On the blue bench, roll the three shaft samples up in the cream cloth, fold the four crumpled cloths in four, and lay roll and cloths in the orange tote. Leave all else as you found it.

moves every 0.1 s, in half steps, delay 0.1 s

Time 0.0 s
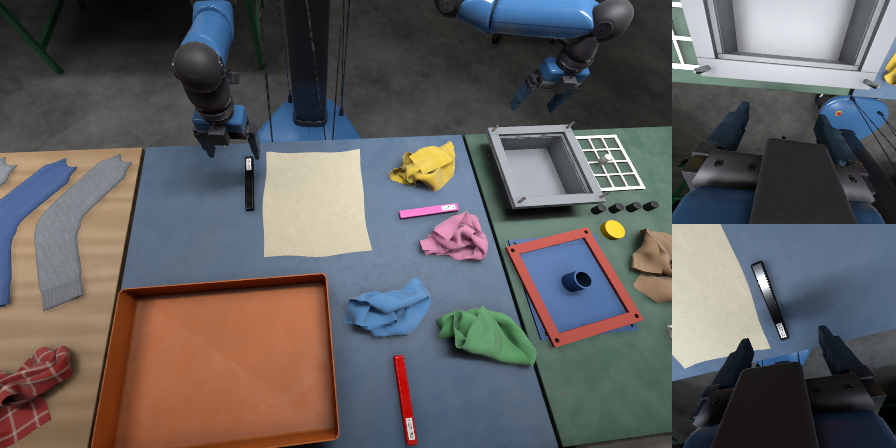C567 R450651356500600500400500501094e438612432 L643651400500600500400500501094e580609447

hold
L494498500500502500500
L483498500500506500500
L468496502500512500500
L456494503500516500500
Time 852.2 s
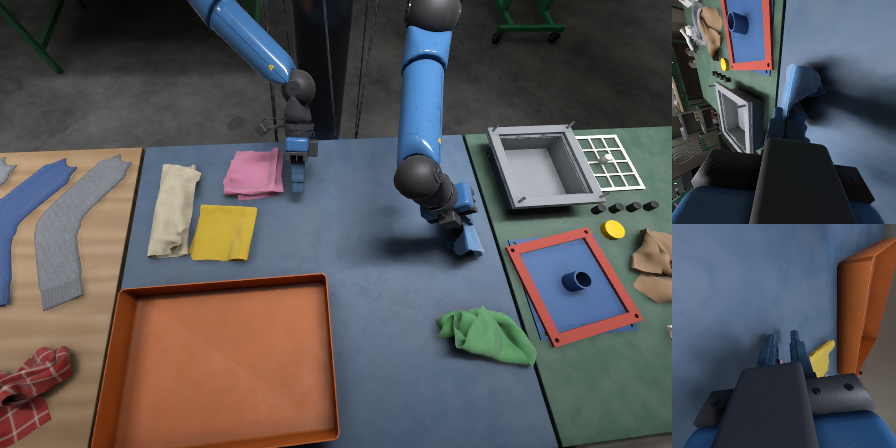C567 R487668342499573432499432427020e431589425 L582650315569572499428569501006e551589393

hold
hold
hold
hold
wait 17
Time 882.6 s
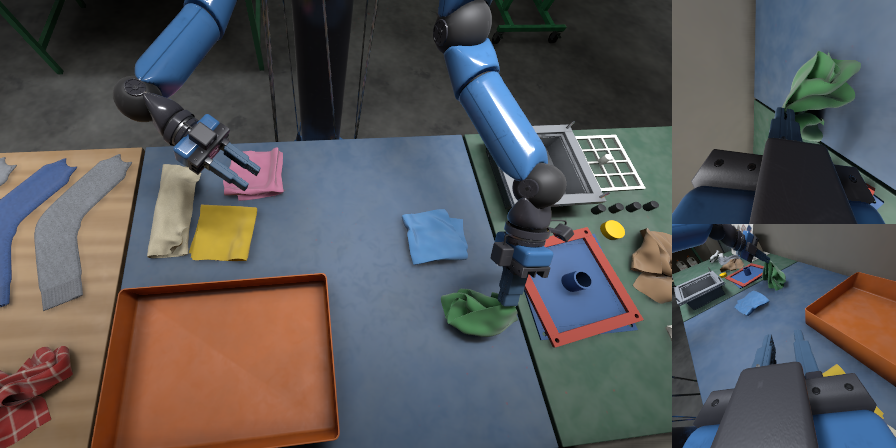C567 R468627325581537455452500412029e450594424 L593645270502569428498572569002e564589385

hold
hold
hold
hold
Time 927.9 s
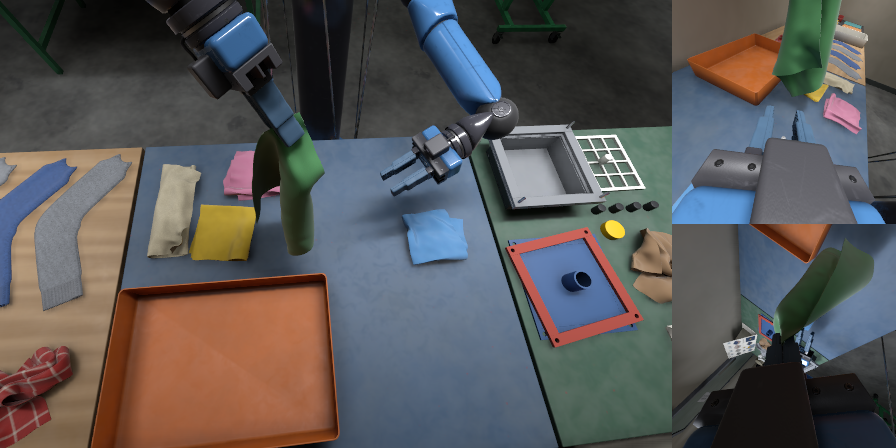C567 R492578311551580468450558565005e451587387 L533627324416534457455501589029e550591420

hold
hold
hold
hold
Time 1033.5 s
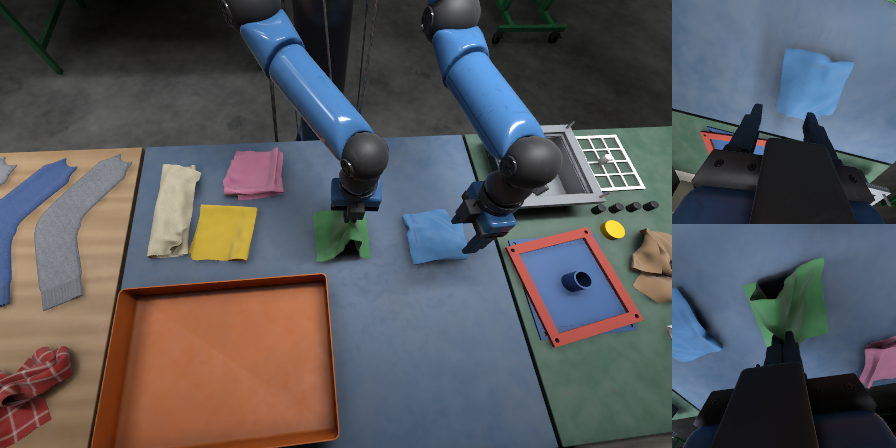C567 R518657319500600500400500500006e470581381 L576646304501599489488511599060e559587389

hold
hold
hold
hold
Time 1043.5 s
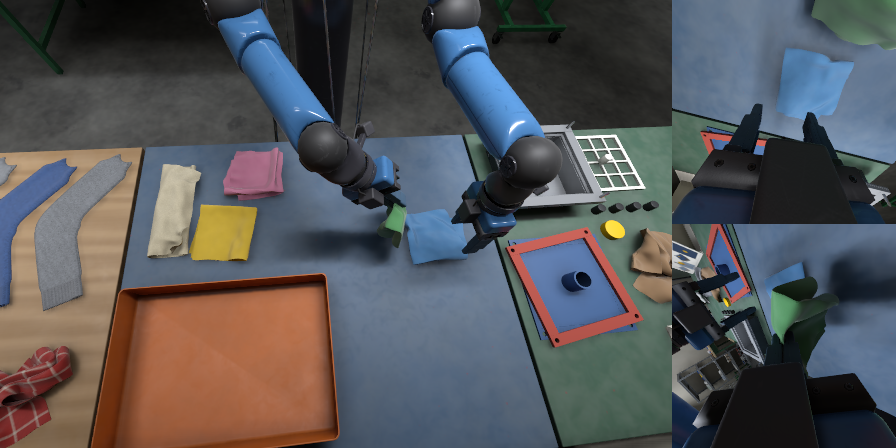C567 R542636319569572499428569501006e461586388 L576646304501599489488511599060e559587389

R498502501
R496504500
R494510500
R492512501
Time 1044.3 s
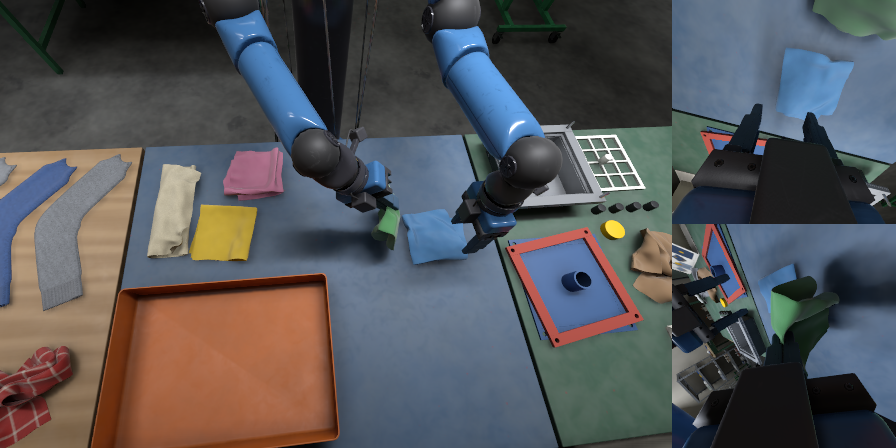C567 R539641319569572499428569501006e460586388 L576646304501599489488511599060e559587389

R477510501
R475506501
R474504500
R477504501
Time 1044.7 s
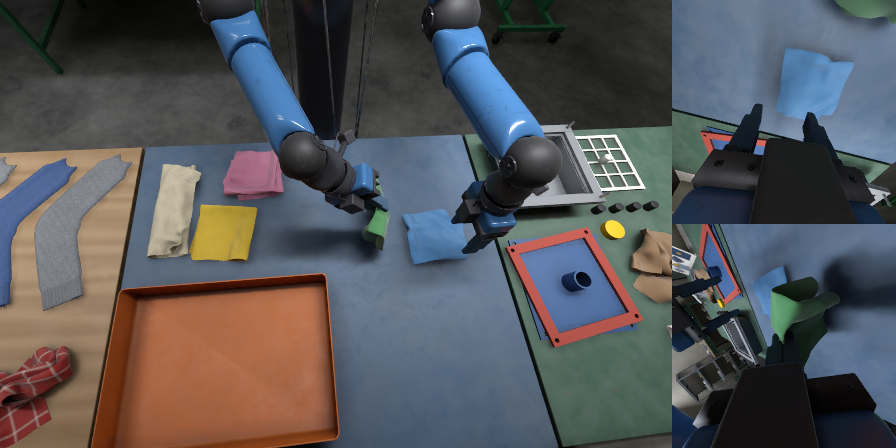C567 R533643319569572499428569501006e458587390 L576646304501599489488511599060e559587389

R477506501
R475506501
R475504501
R477504501
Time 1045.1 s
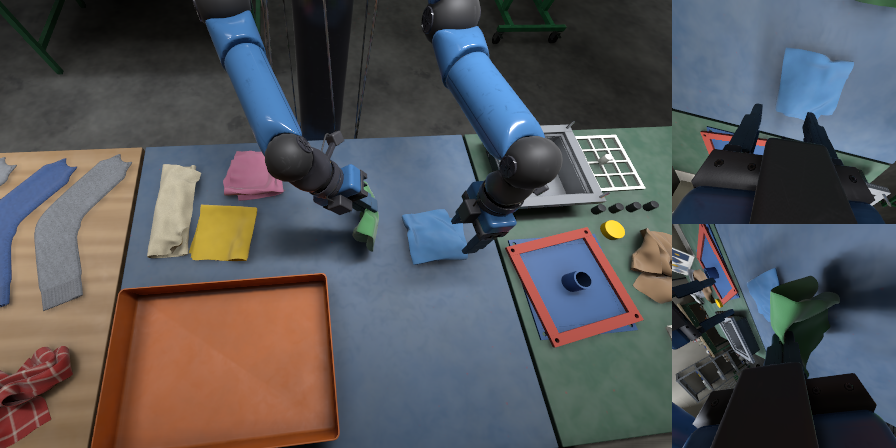C567 R528644319569572499428569501006e456587391 L576646304501599489488511599060e559587389

R478504500
R483504500
R489504500
R494502500
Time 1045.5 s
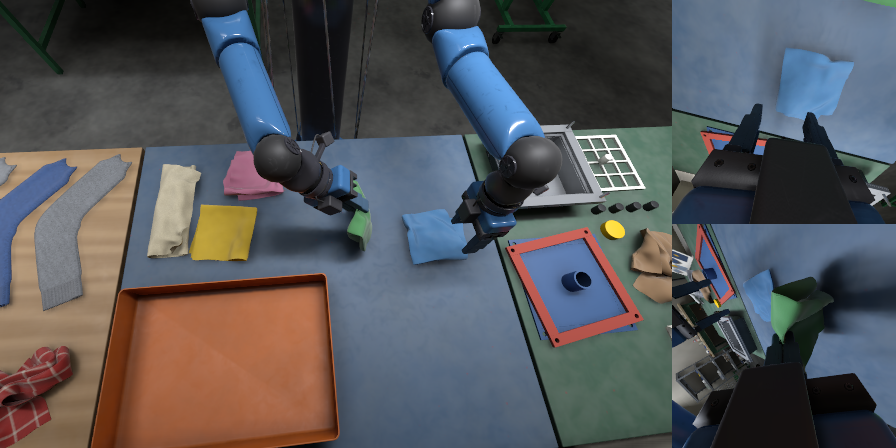C567 R524645319569572499428569501006e454588393 L576646304501599489488511599060e559587389

R496500500
hold
hold
hold
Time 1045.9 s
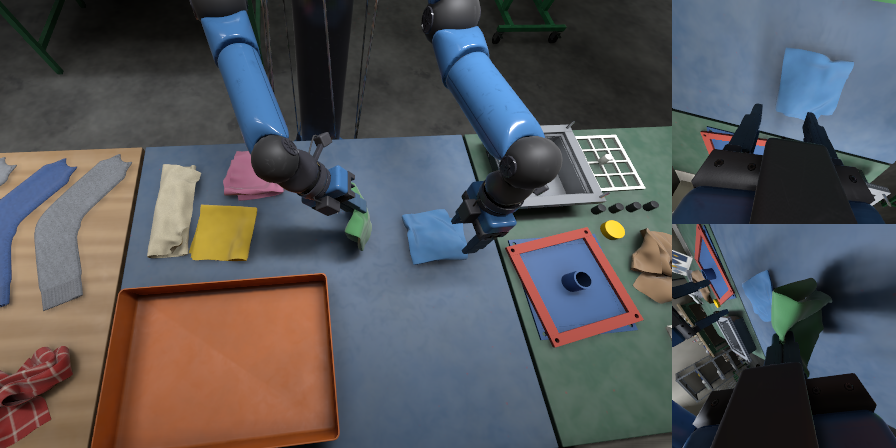C567 R523645319569572499428569501006e454588393 L576646304501599489488511599060e559587389

hold
hold
hold
hold
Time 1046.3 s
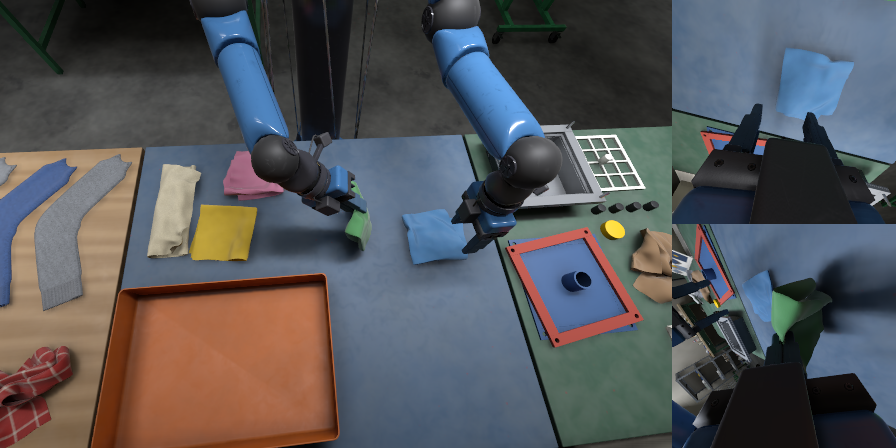C567 R523645319569572499428569501006e454588393 L576646304501599489488511599060e559587389

hold
hold
hold
hold
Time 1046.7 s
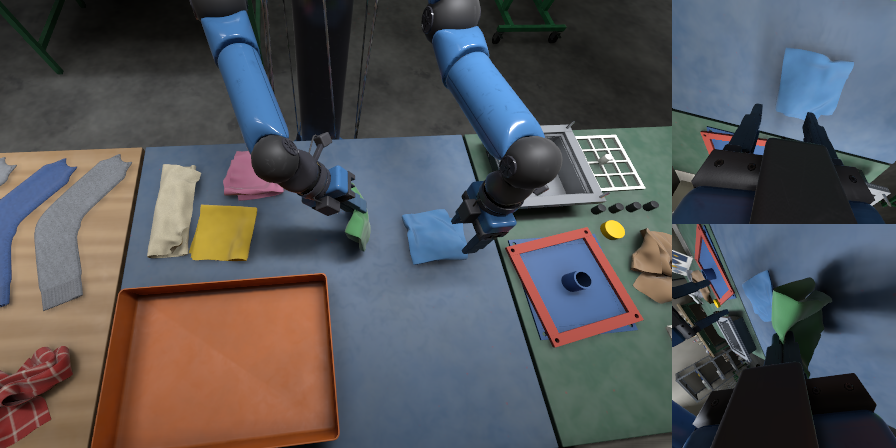C567 R523645319569572499428569501006e454588393 L576646304501599489488511599060e559587389

hold
hold
hold
hold
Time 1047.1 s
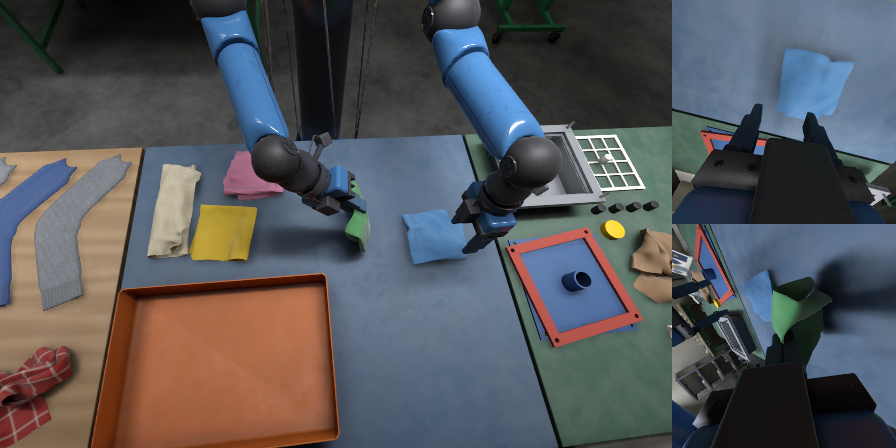C567 R523645319569572499428569501006e454588393 L576646304501599489488511599060e559587389

hold
hold
hold
hold
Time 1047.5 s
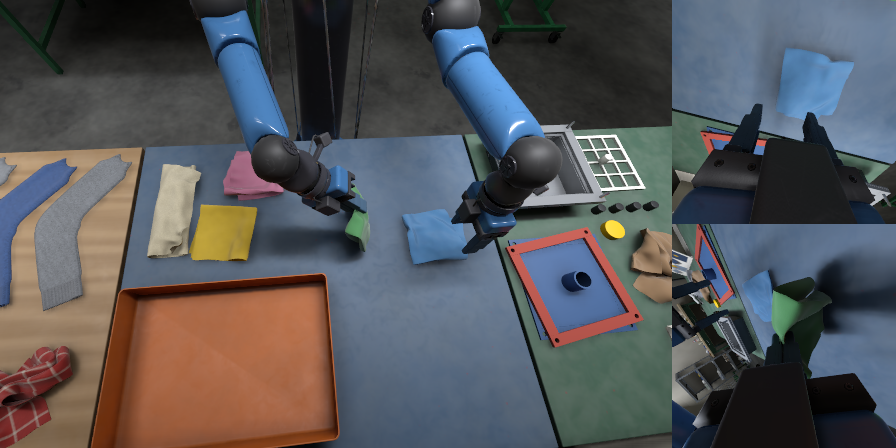C567 R523645319569572499428569501006e454588393 L576646304501599489488511599060e559587389

hold
hold
hold
hold
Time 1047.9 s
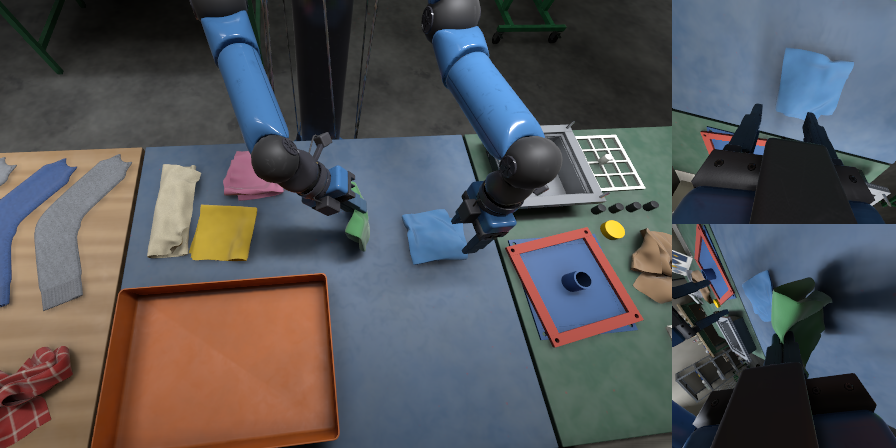C567 R523645319569572499428569501006e454588393 L576646304501599489488511599060e559587389

hold
hold
hold
hold
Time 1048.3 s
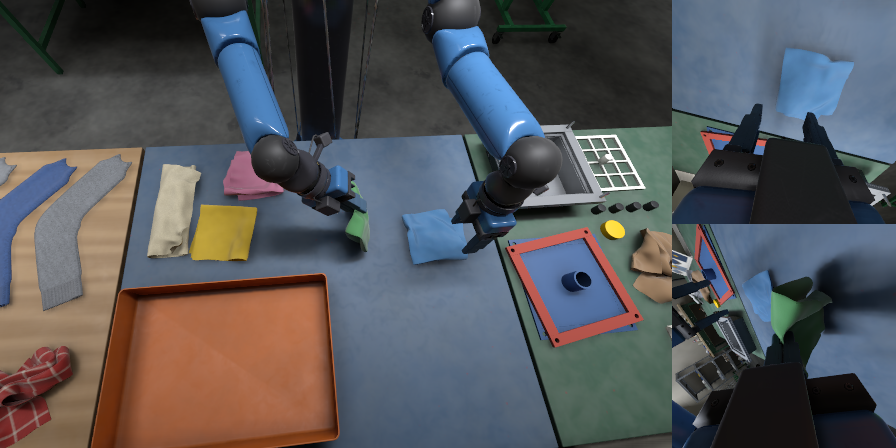C567 R523645319569572499428569501006e454588393 L576646304501599489488511599060e559587389

R501500502
R500500506
R501502508
R500502511
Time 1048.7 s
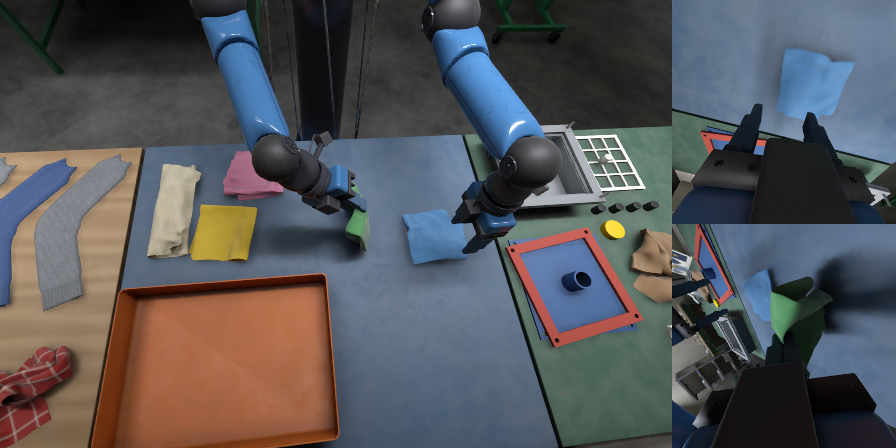C567 R523645320569572499428569501006e454588393 L576646304501599489488511599060e559587389

R501504514
R503504518
R502504521
R499504520
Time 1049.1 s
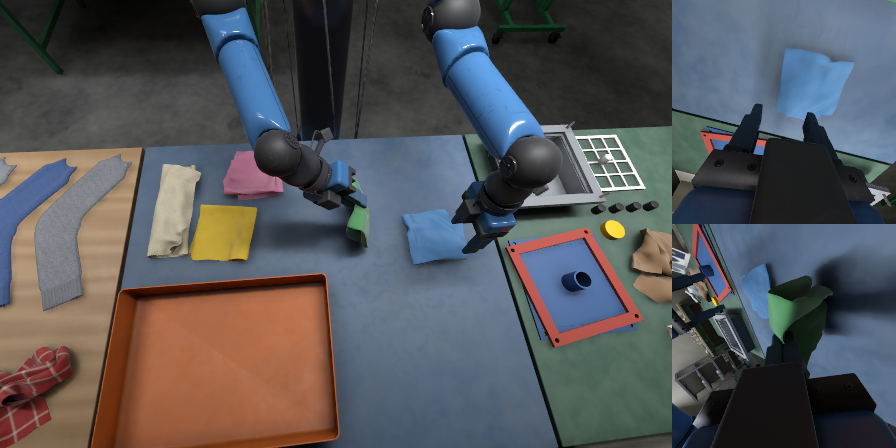C567 R523646324569572499428569501006e453589397 L576646304501599489488511599060e559587389

R499504518
R497504519
R495502519
R497502519
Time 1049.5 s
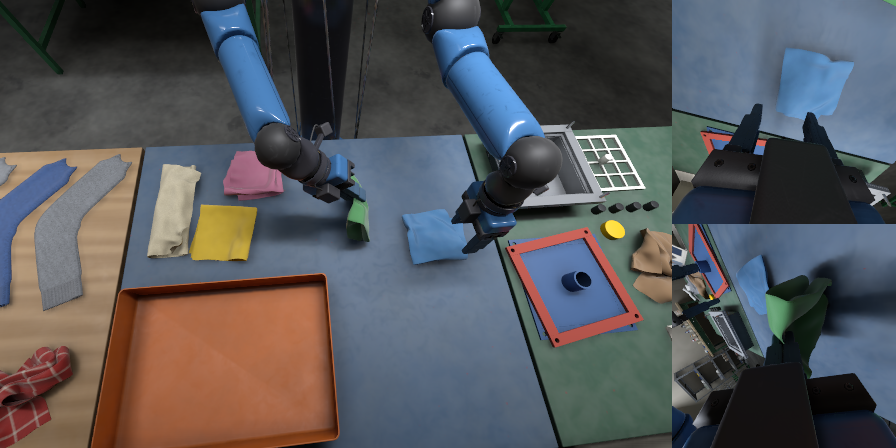C567 R523647327569572499428569501006e452589399 L576646304501599489488511599060e559587389

R496502517
R496500512
R497500510
hold
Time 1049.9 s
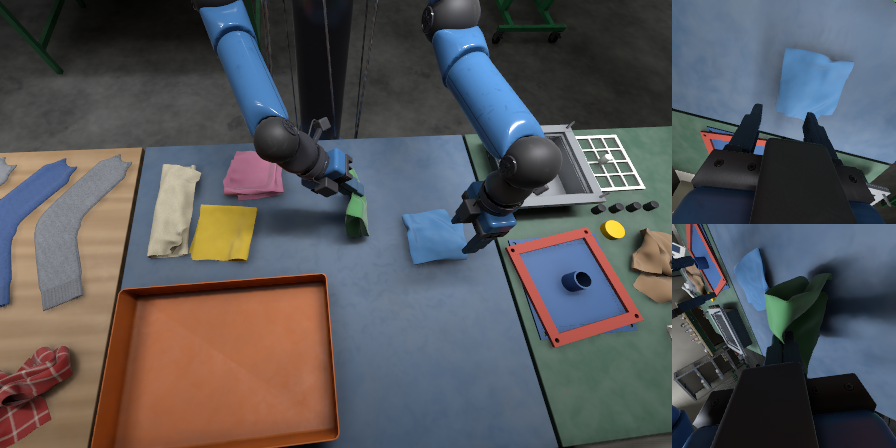C567 R522647330569572499428569501006e450590403 L576646304501599489488511599060e559587389

R499502503
hold
R500500500
hold
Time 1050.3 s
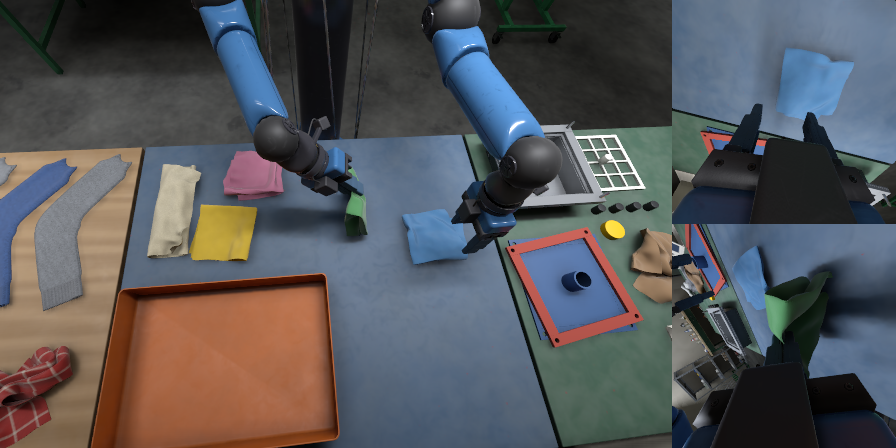C567 R522648331569572499428569501006e450590403 L576646304501599489488511599060e559587389

hold
hold
hold
hold
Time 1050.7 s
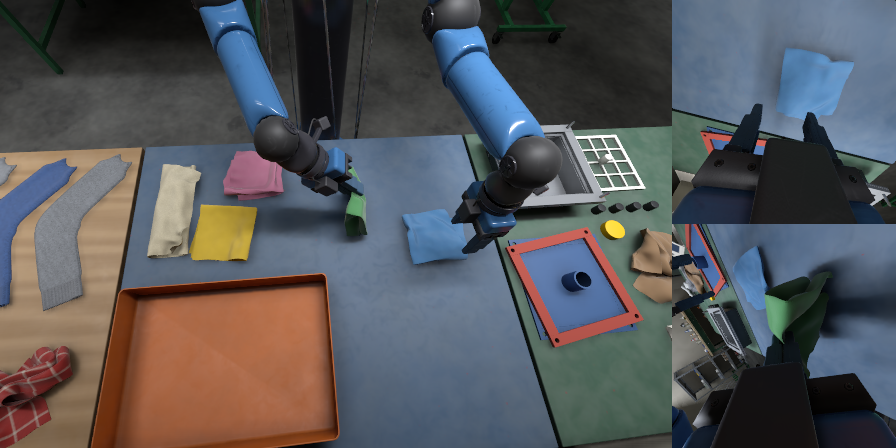C567 R522648331569572499428569501006e450590403 L576646304501599489488511599060e559587389

hold
hold
hold
hold
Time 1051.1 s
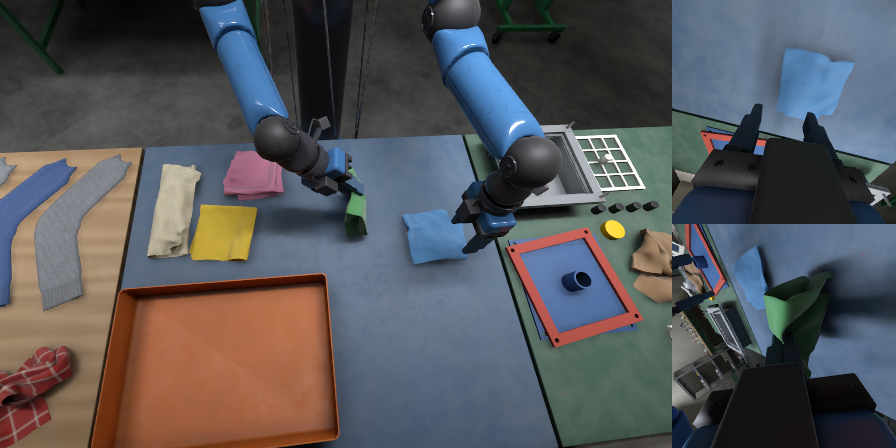C567 R522648331569572499428569501006e450590403 L576646304501599489488511599060e559587389

hold
hold
hold
hold
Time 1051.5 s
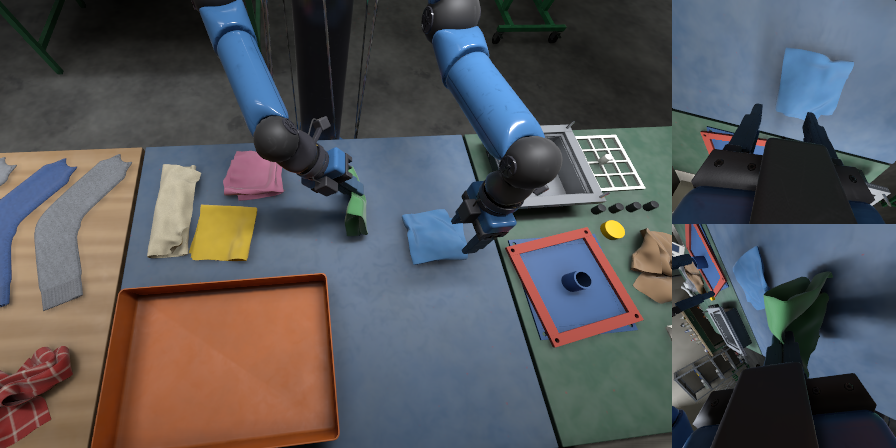C567 R522647331569572499428569501006e450590403 L576646304501599489488511599060e559587389

hold
hold
hold
hold
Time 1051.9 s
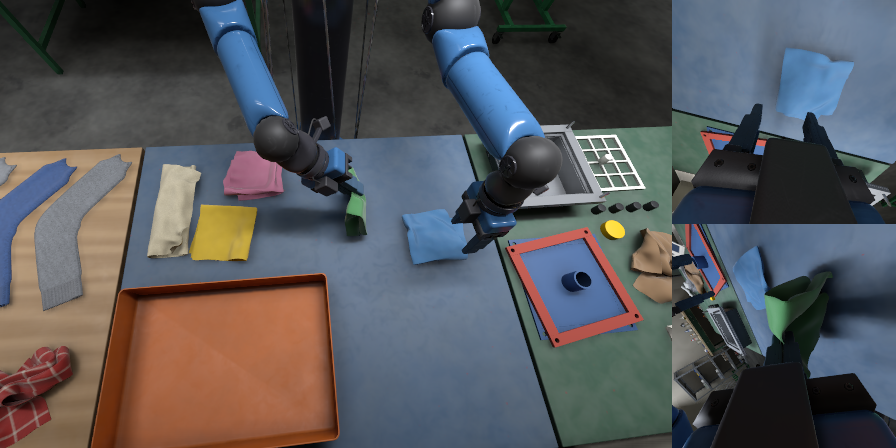C567 R522647331569572499428569501006e450590403 L576646304501599489488511599060e559587389

hold
hold
hold
hold
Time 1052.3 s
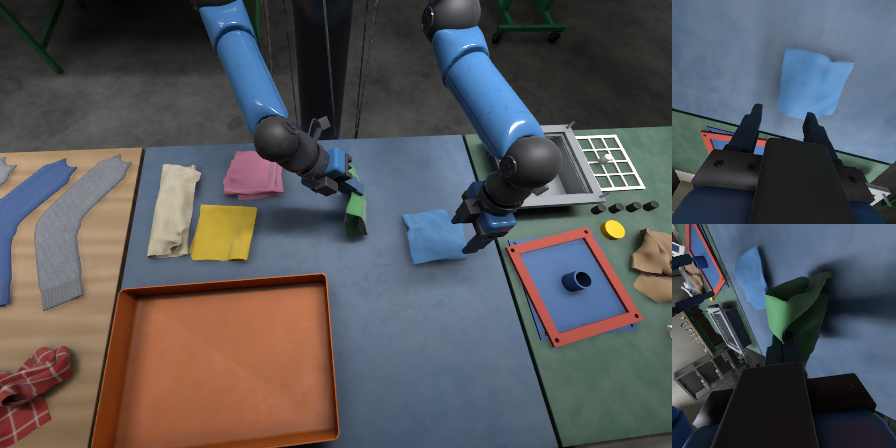C567 R522648331569572499428569501006e450590403 L576646304501599489488511599060e559587389

hold
hold
hold
hold
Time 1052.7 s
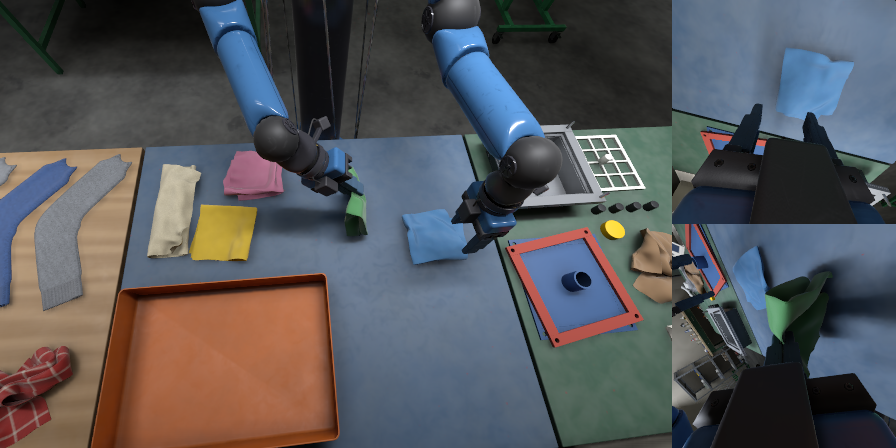C567 R522648331569572499428569501006e450590403 L576646304501599489488511599060e559587389

hold
hold
hold
hold
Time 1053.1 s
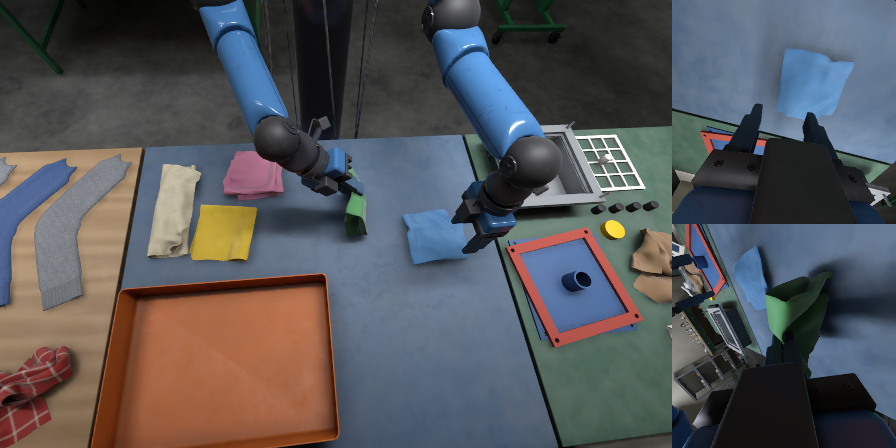C567 R522647331569572499428569501006e450590403 L576646304501599489488511599060e559587389

hold
hold
hold
hold
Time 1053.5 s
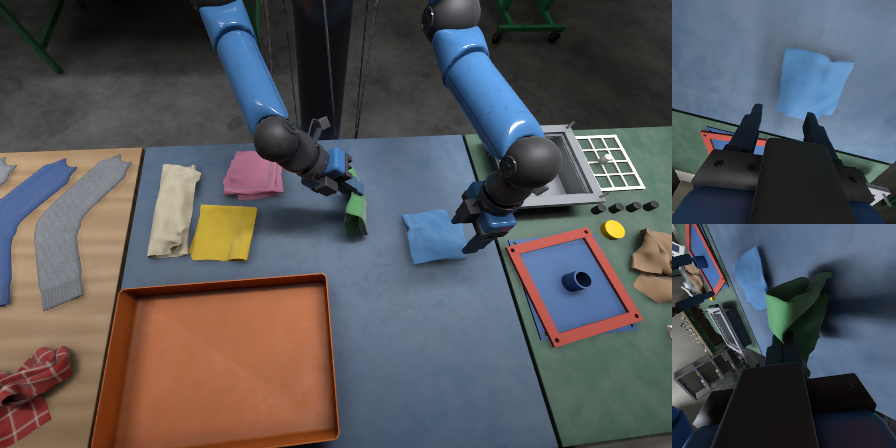C567 R522648331569572499428569501006e450590403 L576646304501599489488511599060e559587389

hold
hold
hold
hold
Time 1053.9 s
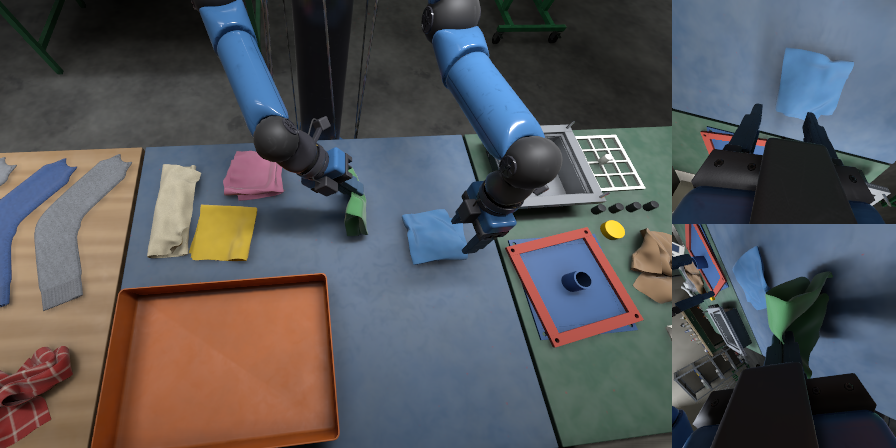C567 R522648331569572499428569501006e450590403 L576646304501599489488511599060e559587389

hold
hold
hold
hold
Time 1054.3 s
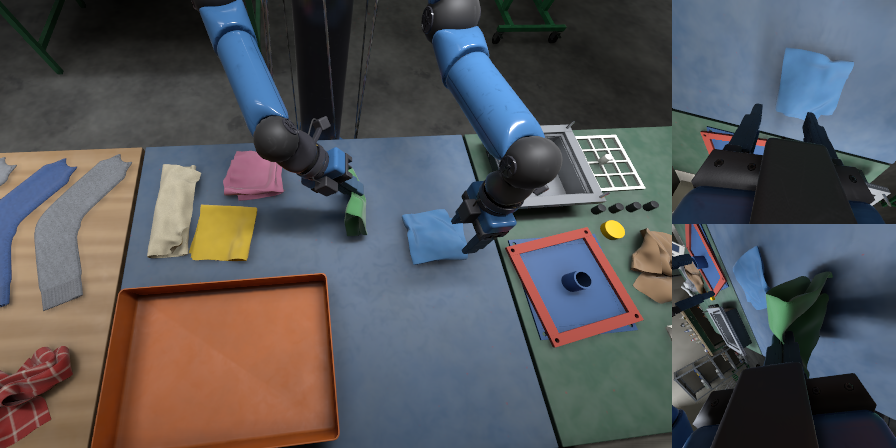C567 R522648331569572499428569501006e450590403 L576646304501599489488511599060e559587389

hold
hold
hold
hold
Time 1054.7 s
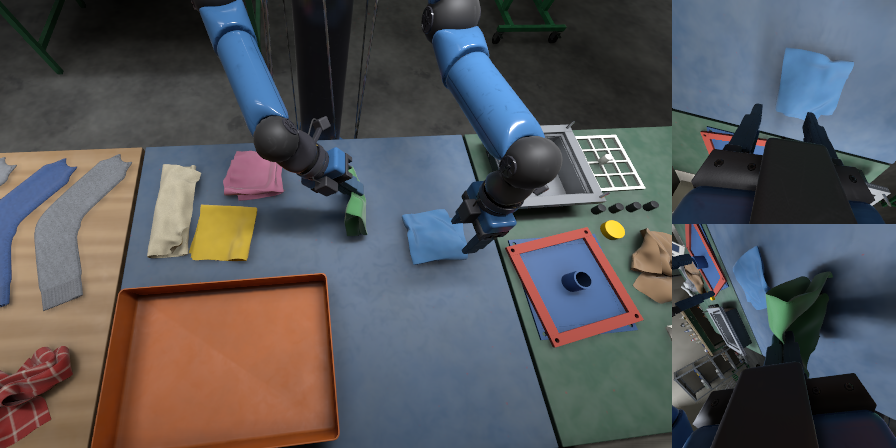C567 R522648331569572499428569501006e450590403 L576646304501599489488511599060e559587389

hold
hold
hold
hold
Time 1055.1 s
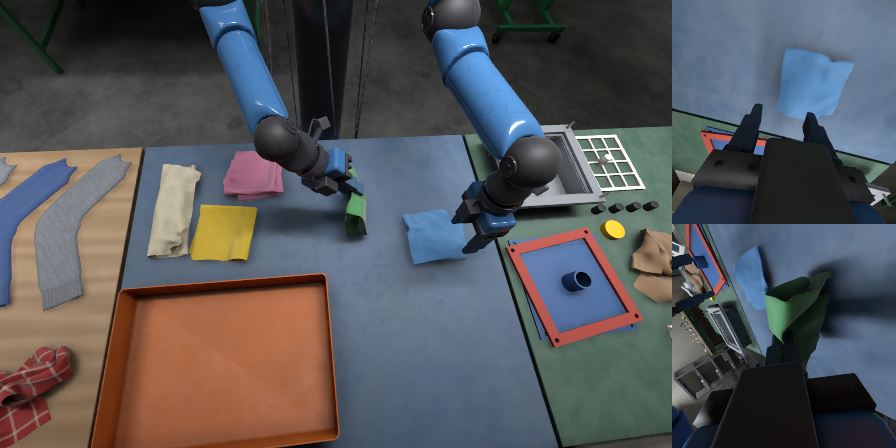C567 R522648331569572499428569501006e450590403 L576646304501599489488511599060e559587389

hold
hold
hold
hold
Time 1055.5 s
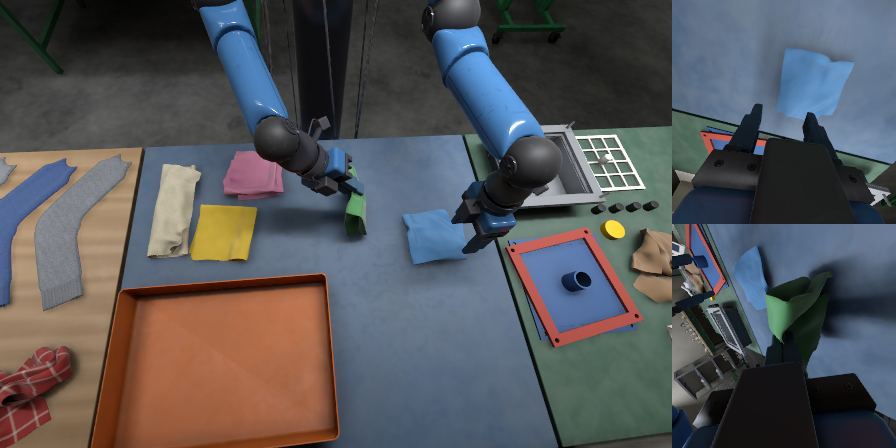C567 R522647331569572499428569501006e450590403 L576646304501599489488511599060e559587389

hold
hold
hold
hold
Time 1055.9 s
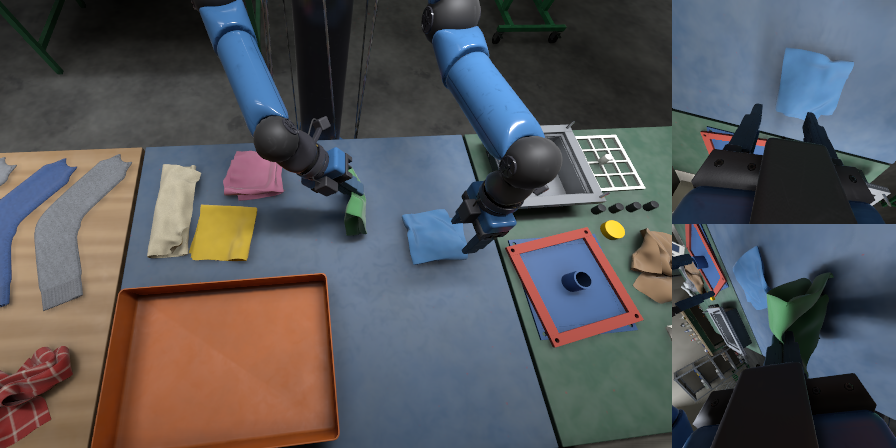C567 R522647331569572499428569501006e450590403 L576646304501599489488511599060e559587389

hold
hold
hold
hold
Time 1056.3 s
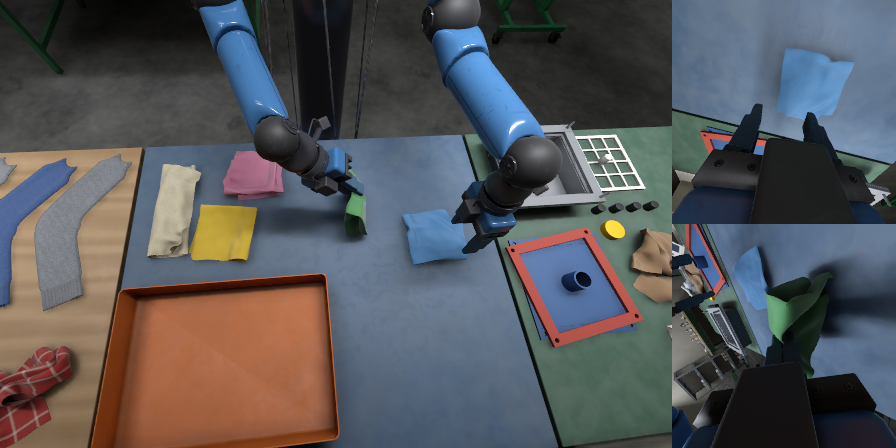C567 R522648331569572499428569501006e450590403 L576646304501599489488511599060e559587389

hold
hold
hold
hold
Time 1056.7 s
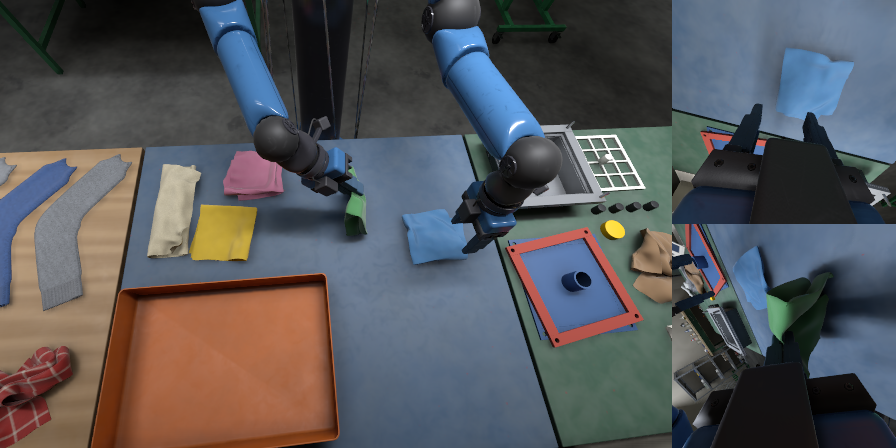C567 R522648331569572499428569501006e450590403 L576646304501599489488511599060e559587389

hold
R499498503
R497496503
R493494505
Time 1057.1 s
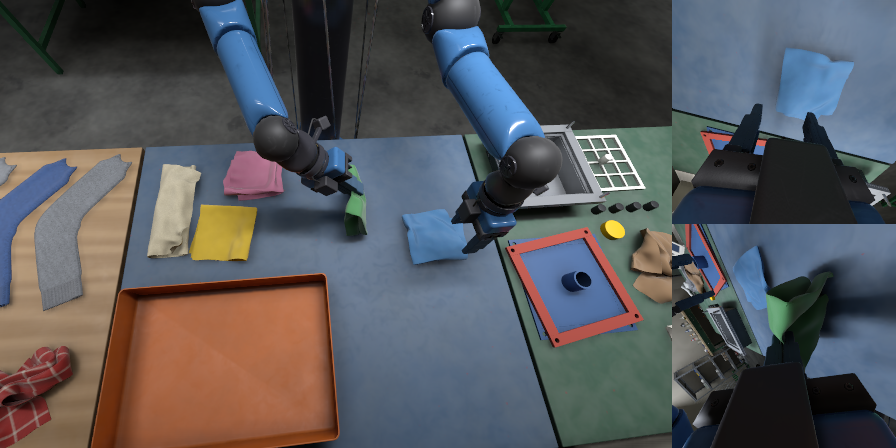C567 R522647331569572499428569501006e450590403 L576646304501599489488511599060e559587389

R491492506
R488492509
R485490510
R480492510
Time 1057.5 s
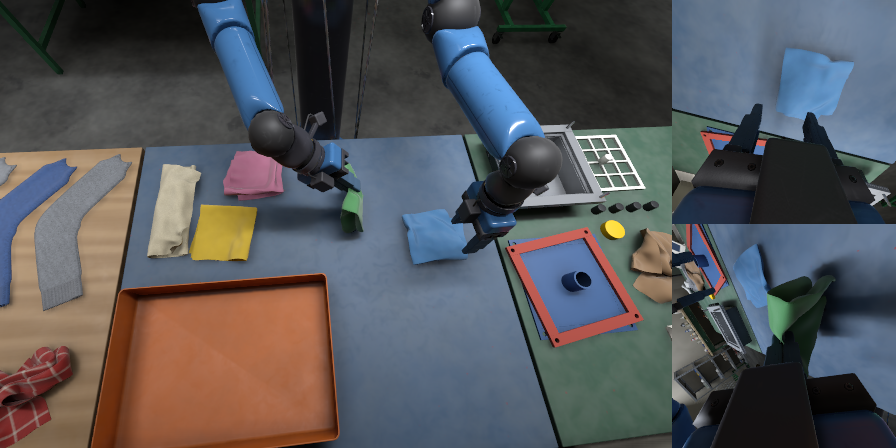C567 R519645333569572499428569501006e449590406 L576646304501599489488511599060e559587389

R480496508
R481500507
R481500506
R480502504
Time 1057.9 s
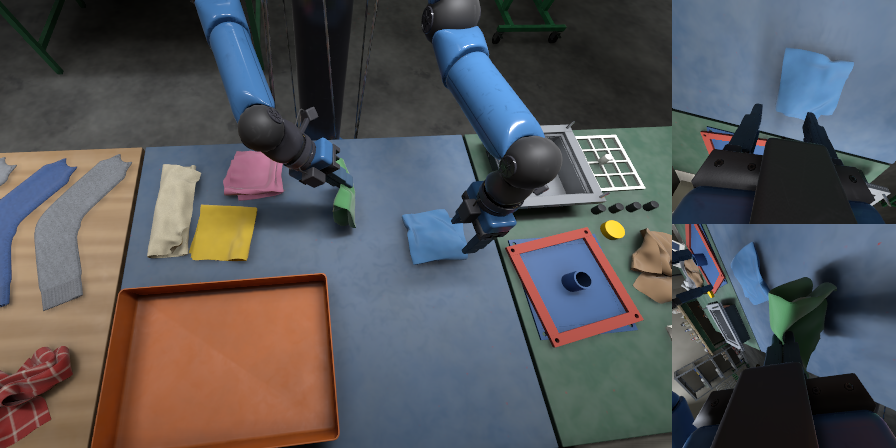C567 R515645334569572499428569501006e447591409 L576646304501599489488511599060e559587389

R479504502
R483504500
R485504500
R489504500
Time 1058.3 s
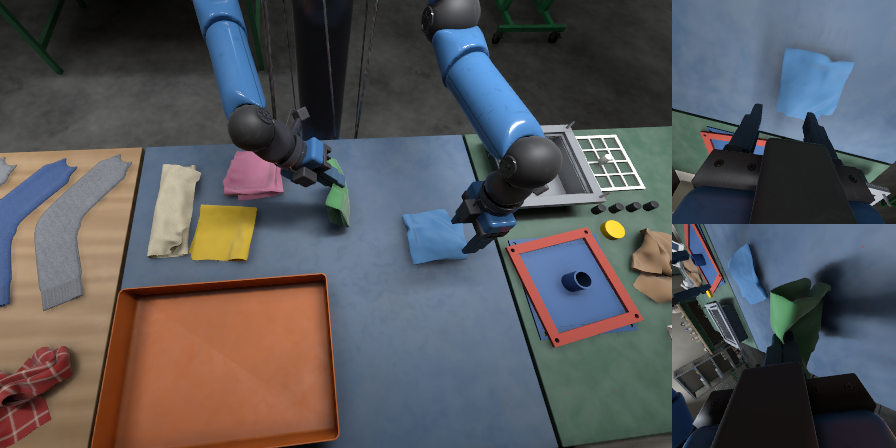C567 R511646334569572499428569501006e447591410 L576646304501599489488511599060e559587389

R494502500
hold
hold
hold
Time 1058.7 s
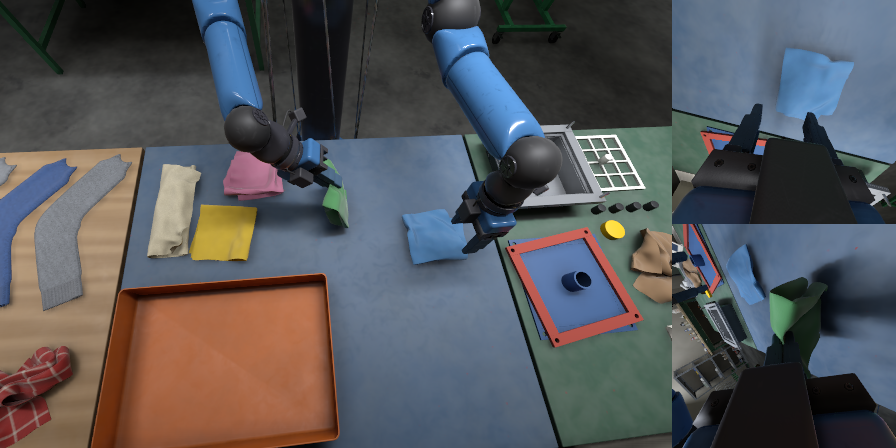C567 R510646334569572499428569501006e446591410 L576646304501599489488511599060e559587389

hold
hold
hold
hold
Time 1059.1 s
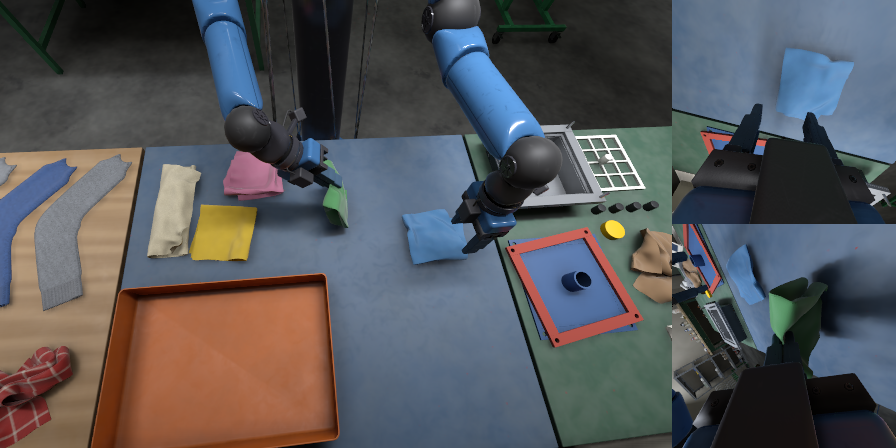C567 R510646335569572499428569501006e446591410 L576646304501599489488511599060e559587389

hold
hold
hold
hold
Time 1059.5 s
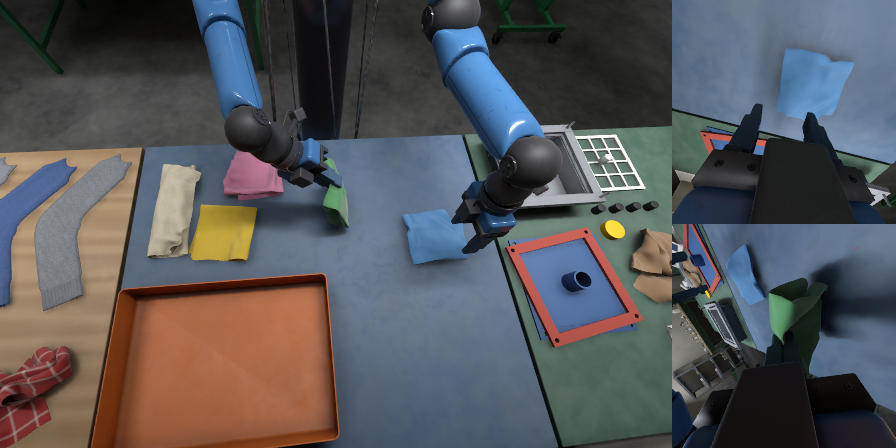C567 R510646334569572499428569501006e446591410 L576646304501599489488511599060e559587389

hold
hold
hold
hold
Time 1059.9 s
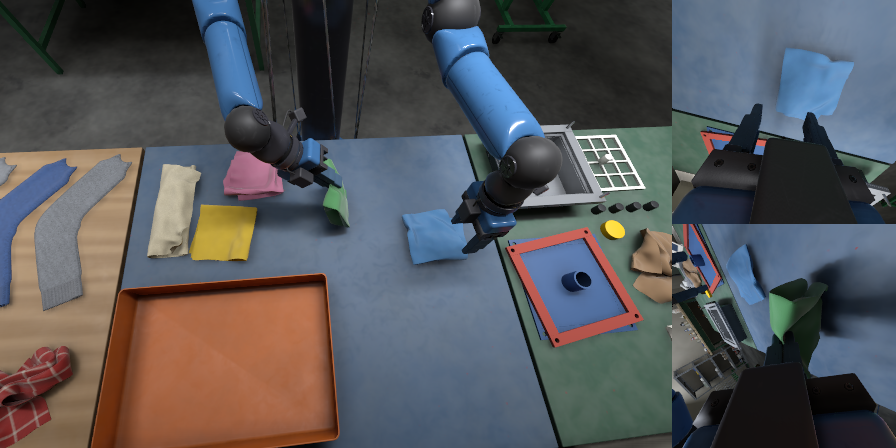C567 R510646334569572499428569501006e446591410 L576646304501599489488511599060e559587389

hold
hold
hold
hold
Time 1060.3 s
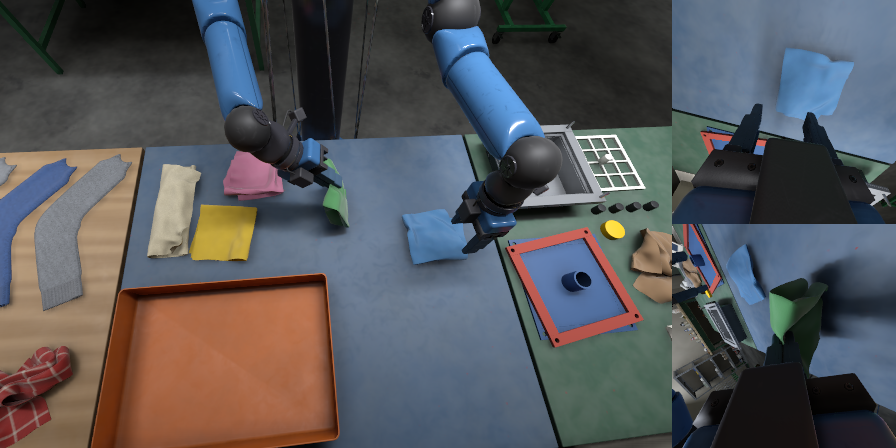C567 R510646335569572499428569501006e446591410 L576646304501599489488511599060e559587389

hold
hold
hold
hold
